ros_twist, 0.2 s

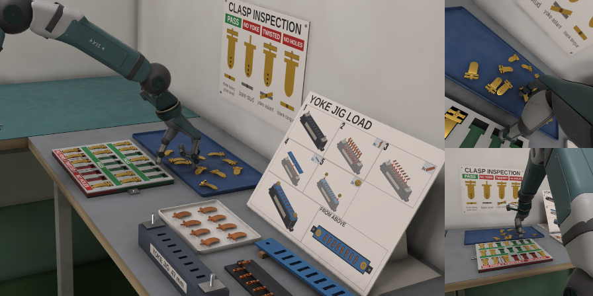R 222 -584 30, -5 20 -98, 24 -95 -21, 56, tips 15 -2 124, 15 96 126, 6 44 74. Base. Camera -1359 -509 672, 93 -11 -35, -10 -99 6

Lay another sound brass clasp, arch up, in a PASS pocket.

twist: {linear: {x: 0.046, y: -0.062, z: -0.001}, angular: {x: 0.00, y: 0.00, z: 0.03}}
gripper: {position: 0.056}
thumb: {thumb_x: 0.000, thumb_y: 0.000, thumb_z: 0.000}
index: {index_x: 0.000, index_y: 0.000, index_z: 0.000}
middle: {middle_x: 0.000, middle_y: 0.000, middle_z: 0.000}
cmd_vel: {linear: {x: 0.000, y: 0.000}, angular: {z: 0.00}}
